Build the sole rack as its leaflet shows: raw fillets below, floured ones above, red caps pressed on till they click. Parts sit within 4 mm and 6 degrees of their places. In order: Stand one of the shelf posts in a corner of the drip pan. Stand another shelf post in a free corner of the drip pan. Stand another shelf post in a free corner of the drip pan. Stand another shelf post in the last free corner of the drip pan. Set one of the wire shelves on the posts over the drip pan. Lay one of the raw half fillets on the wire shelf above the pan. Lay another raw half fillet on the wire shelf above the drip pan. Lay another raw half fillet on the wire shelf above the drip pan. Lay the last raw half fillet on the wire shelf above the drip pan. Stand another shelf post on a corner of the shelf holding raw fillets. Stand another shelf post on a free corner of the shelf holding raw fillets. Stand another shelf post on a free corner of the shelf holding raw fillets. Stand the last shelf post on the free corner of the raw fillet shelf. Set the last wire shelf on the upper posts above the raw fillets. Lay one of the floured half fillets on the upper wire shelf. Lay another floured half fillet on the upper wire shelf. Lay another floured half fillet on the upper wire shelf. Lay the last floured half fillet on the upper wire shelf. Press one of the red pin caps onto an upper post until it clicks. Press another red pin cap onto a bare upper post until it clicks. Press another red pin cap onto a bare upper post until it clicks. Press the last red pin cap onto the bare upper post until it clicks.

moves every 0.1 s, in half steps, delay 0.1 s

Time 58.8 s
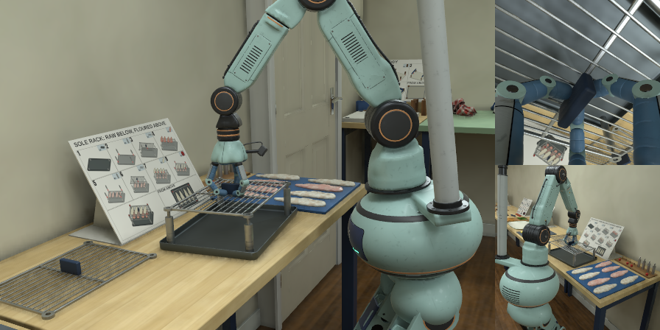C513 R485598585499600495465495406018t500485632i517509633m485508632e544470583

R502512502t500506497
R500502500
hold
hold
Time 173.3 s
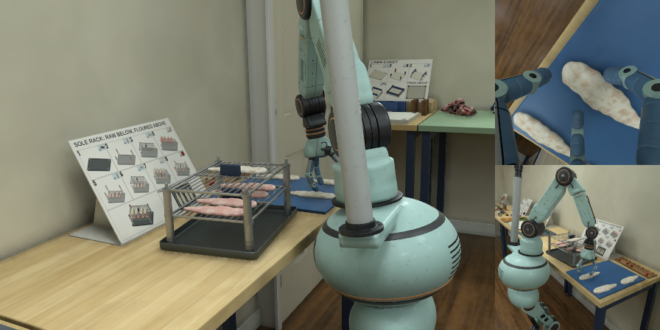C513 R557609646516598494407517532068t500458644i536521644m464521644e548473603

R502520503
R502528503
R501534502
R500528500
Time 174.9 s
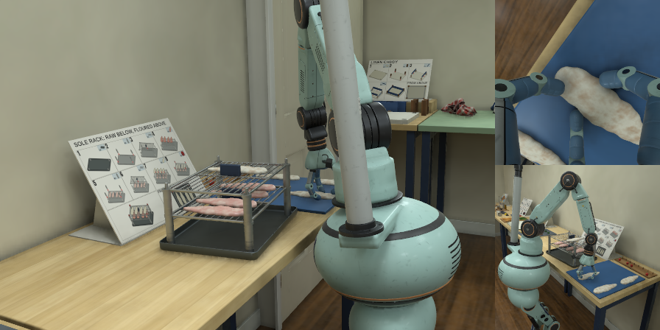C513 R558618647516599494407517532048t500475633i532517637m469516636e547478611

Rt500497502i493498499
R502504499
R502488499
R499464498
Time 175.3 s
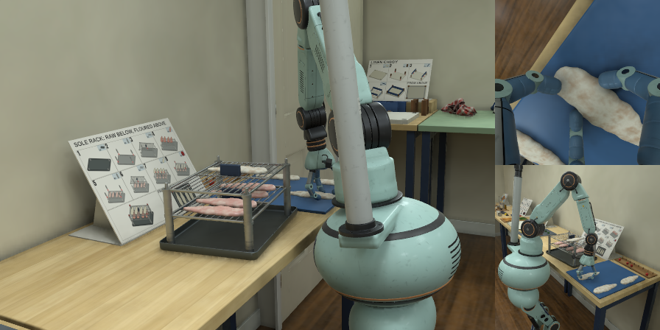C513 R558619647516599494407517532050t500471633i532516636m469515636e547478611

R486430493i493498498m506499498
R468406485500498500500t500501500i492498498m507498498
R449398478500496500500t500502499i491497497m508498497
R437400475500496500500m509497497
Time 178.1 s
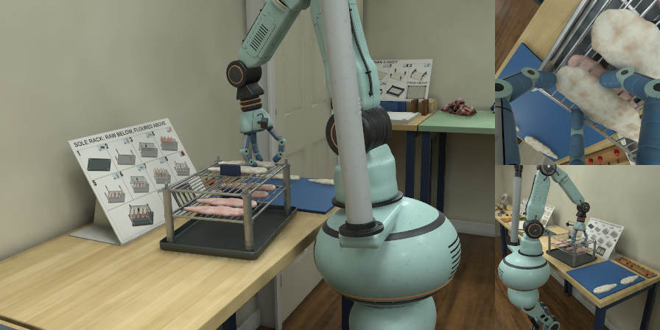C513 R508580609517598495404518524058t500463640i532519640m468518640e546460567

R500490500t500501500
Rt500501500m501499500
R500500500t500501500
Rt500499500
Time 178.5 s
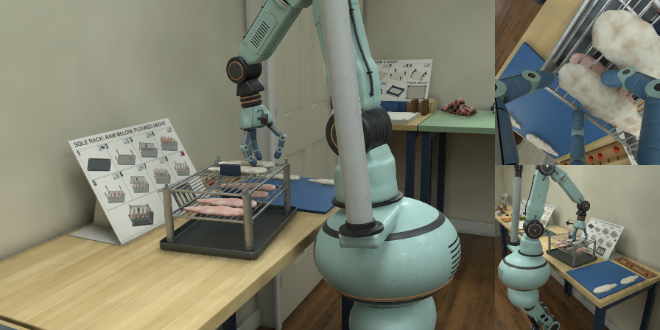C513 R508578609517598495404518523061t500462641i533519641m466520641e547460566

R500496500
R500480500
R505464504t500495505i504502505m496502504
R531462528500506500500
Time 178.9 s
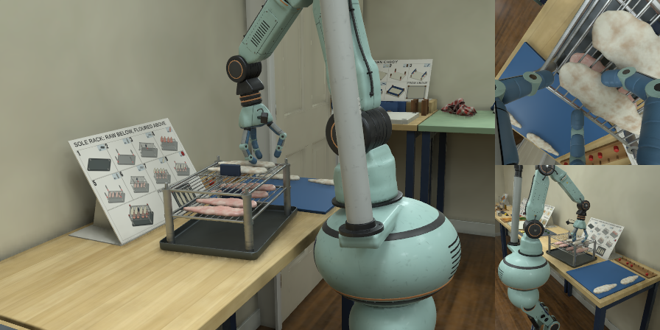C513 R508576609517598496404517523061t500461641i533519641m466519641e548459565

R557472556500512500500
R575498573500516500500
R582520580500518500500
R583536581502518499500
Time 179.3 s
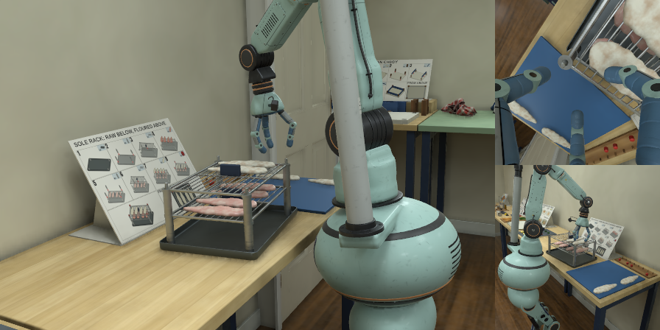C513 R519571619516599494406517531071t500456646i538522645m462522645e551459564

R581542581502516499500
R579548579502516499500
R580552576502518499500
R580552576503518498500
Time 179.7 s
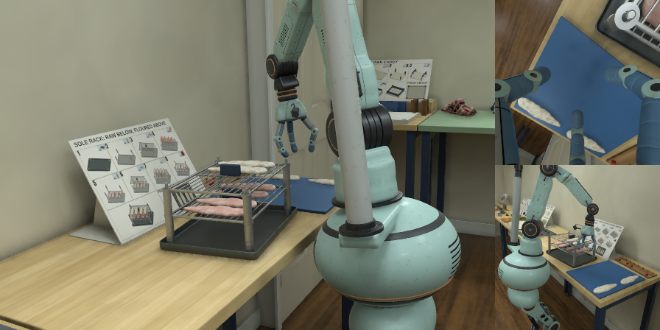C513 R537580637514599491411516543071t500456646i537522646m462521645e548462577

R580552576502516496500
R579554579501516497500
R578556578502518499500
R578556578502518499500
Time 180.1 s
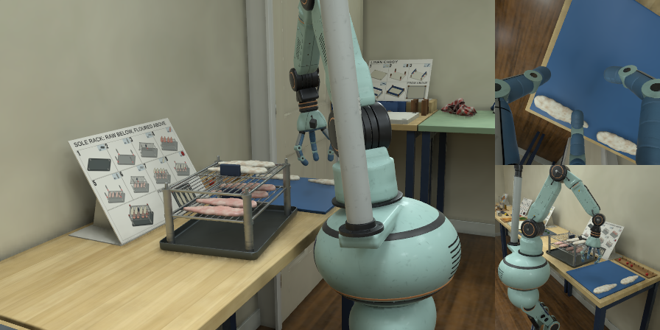C513 R554591653514598489417517554071t500456646i537522646m462521645e549469596

R577554576502516499500
R575554573503516498500
R571552566502516496500
R553540551501512497500
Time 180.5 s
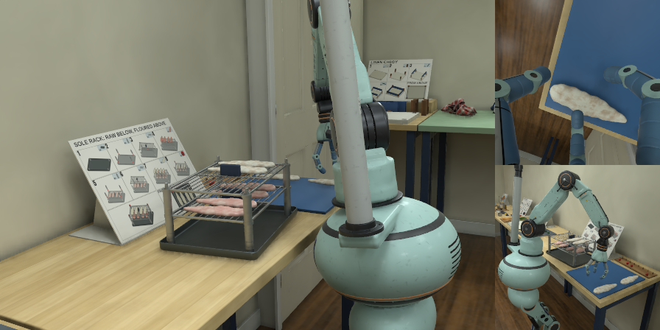C513 R571603669512599488425517564071t500456646i537522646m462521645e556479614

R535526534502506499500
R517514518
R506504506502502499500
hold
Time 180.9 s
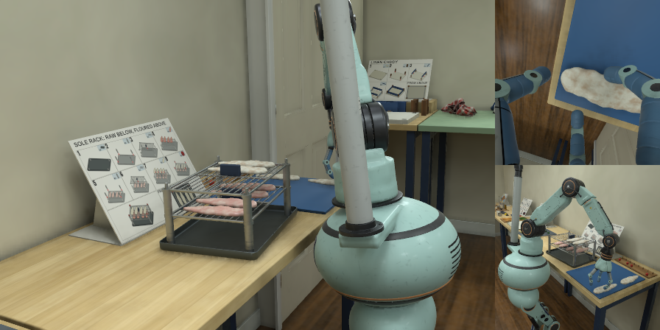C513 R579609677512598487429518568071t500456646i537522646m462521645e561486622

hold
R502512499
R504522499
R504530499
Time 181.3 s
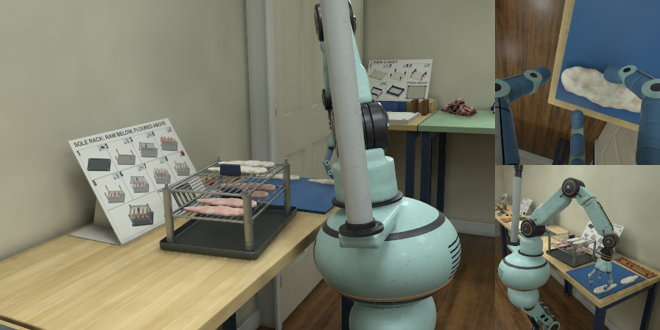C513 R579610677512598487430518569071t500456646i537522646m462521645e561487623

R501534502
R500530500
R500520500t500505495i495497493m506497493
R502514499t500510492i489494487m511494488
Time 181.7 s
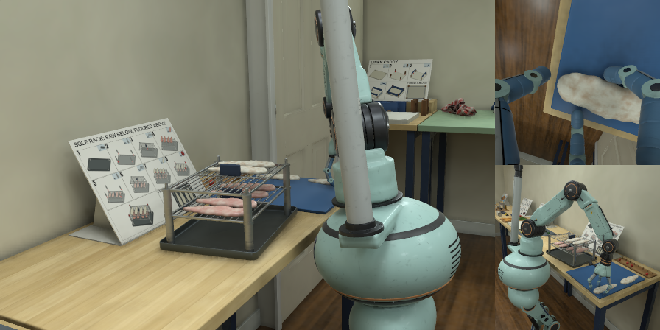C513 R580616678512598487430518569070t500456646i538521645m463521645e562490626

R502514499t500512488i489494489
R500508500t500511491i490495493m506497496
R500504500i500502502m498503503
R500502500
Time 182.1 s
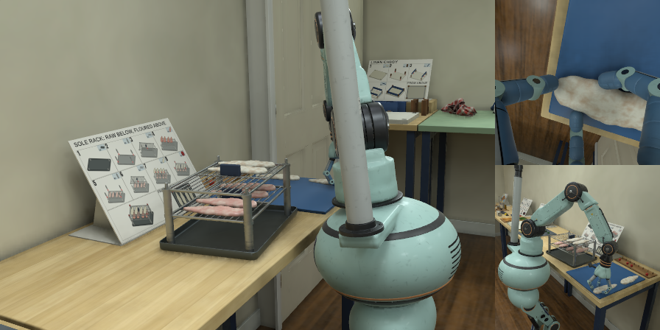C513 R580619677512598487430518569051t500469634i531516635m469516635e562492627

R502504499t500502500m499503503
R502508499t500503500
R502510499t500504500
Rt500504500
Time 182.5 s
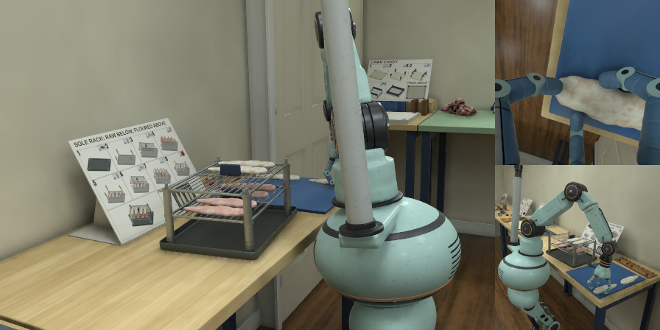C513 R580618677512599488430517569049t500473633i532517637m469517637e562491627

Rt500503500
Rt500504499i497500499m502500499
Rt500506498i494498498m506498498
R499510498i493498498
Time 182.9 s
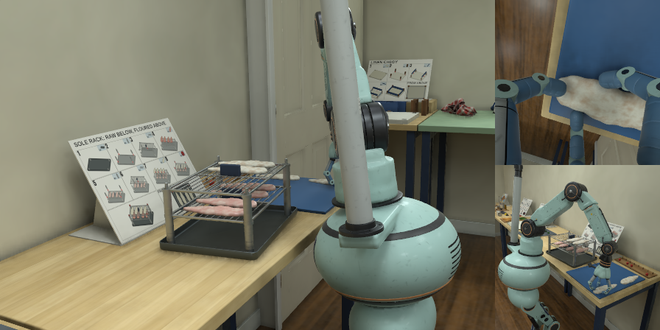C513 R580619677512599488430517569046t500478633i532517637m469517637e562491627

Rm506498499
hold
Ri494499499
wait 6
R502488499
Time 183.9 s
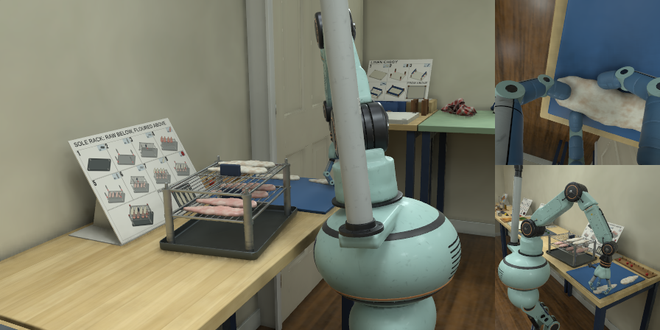C513 R580619677512599488430517569041t500483631i531515636m469515636e562492627

R498466494
R478442471t500501500i493499499m507499499
R457428447500498500500i492498498m507498498
R443426430500496500500t500501499m508498497
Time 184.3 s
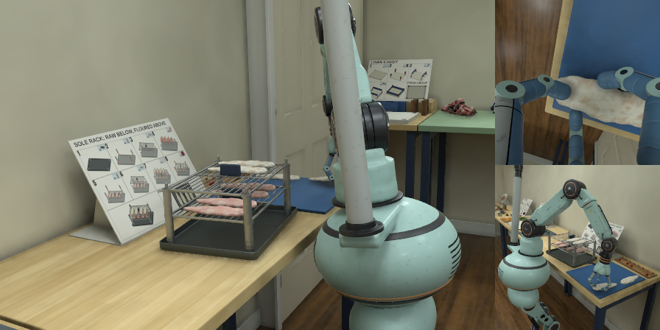C513 R578612675512598488430517569041t500483631i531515636m469515636e560487623

R438428421500496500500t500502500i491497497m509497497
R436432418498496501500
R436434418497496499500t500501500
R434436416497494499500
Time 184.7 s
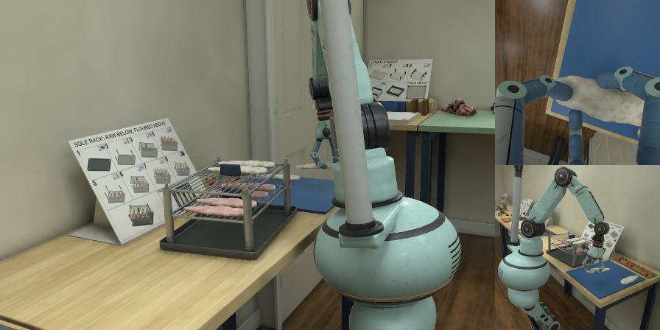C513 R565596659513599489428517567039t500485630i531515637m470514636e554472604

R432438416
R431442414498496501500
R429444412497496502500
R429450412497496502500
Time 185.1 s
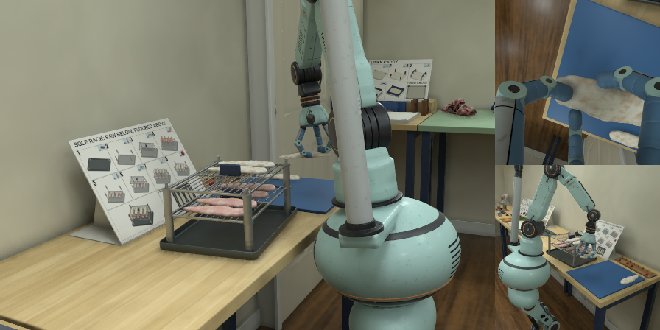C513 R551583641514598490425517564038t500486630i531514637m470514636e550463582

R428456411498496501500
R427462409498496501500
R426466407497494502500
R425472406
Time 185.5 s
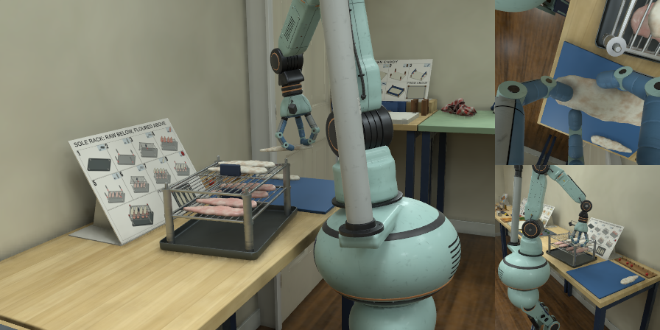C513 R535573621514598490423517562038t500486630i531514637m470514636e553458563

R425478406498496501500
R425486406498496501500
R422492405497496502500
R422496405497496502500
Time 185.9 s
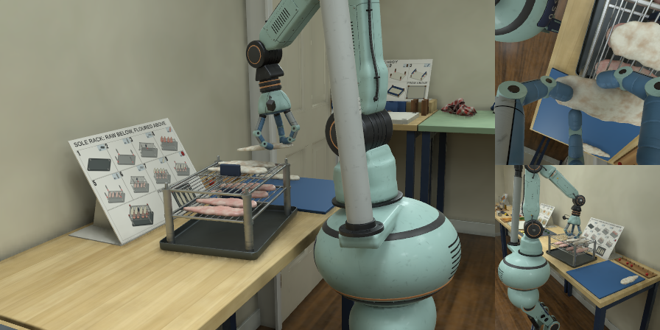C513 R519568600515598491421517559038t500486630i531514637m470514636e560457554

R422502405497496502500
R424508409497496502500
R430514417497496502500
R450522440497496502500
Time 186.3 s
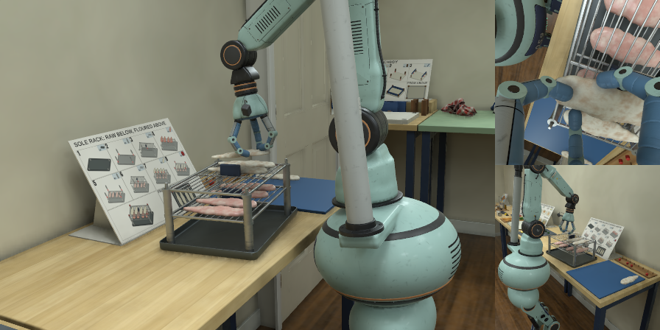C513 R502568580515598491419518556038t500486630i531514637m470514636e560457558

R469524465
R487516484
R497506495498500501500
hold
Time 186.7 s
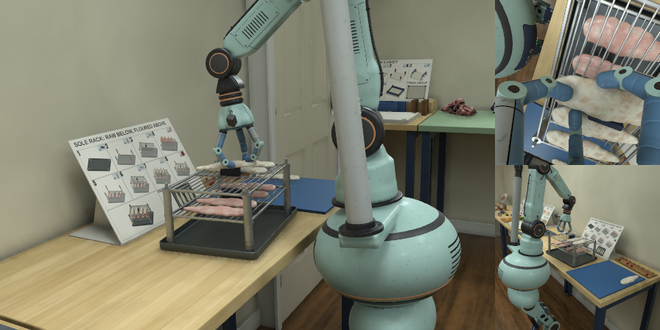C513 R495573571515598490418518554038t500486630i531514637m470514636e554458560

hold
R497522499509496511500
R497544499516492521500
R499544498513494516500
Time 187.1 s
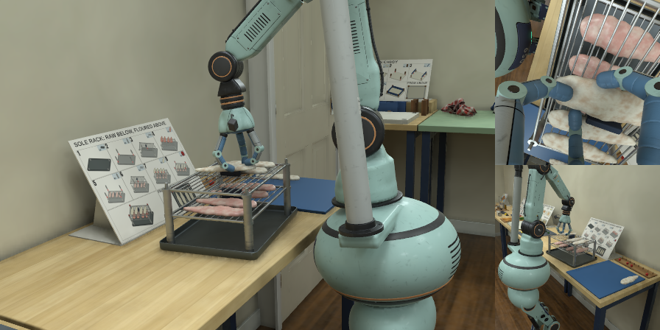C513 R494576571510599495416511553038t500486630i531514637m470514636e554458560

R499532498t500500499
R498518501t500495503i493500499m506500499
R500504500t500485509i499503502m500503502
R502494499t500478510i503505504m497505504
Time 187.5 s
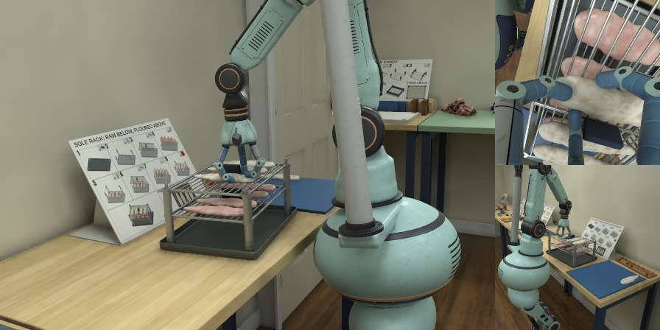C513 R494582571506600498415506552039t500484631i530514637m470514637e552458561

R500492500t500478509i504505504m496506504
R500490500t500481505i504504503m496505504
R500486500t500492502i501502501m497504502
R500488500t500497502m499504501
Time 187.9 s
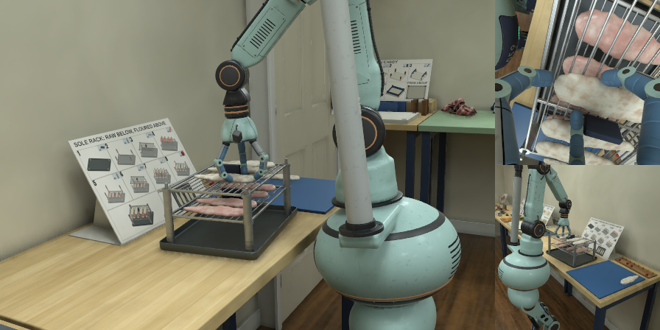C513 R494580570505600498415505552063t500459640i534520641m466519641e554458560

Rt500503500
R498500501i500499500
hold
hold
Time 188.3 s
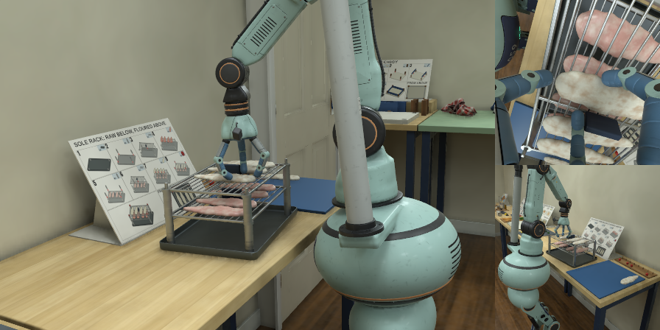C513 R494579570505600498415505552063t500461641i534520641m465520642e555458560

Rm501501499
R500490500
R500472500
R506456520499498498500t500497503i502502503m497501503
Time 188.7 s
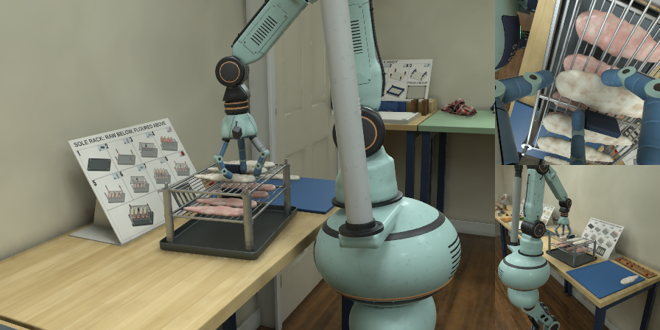C513 R494577571505600499415505552062t500461641i534519641m466521641e556458560

R518446555m497500503
R527450588499498498500
R532462606498498497500t500499501i501500501m500499501
R533482615
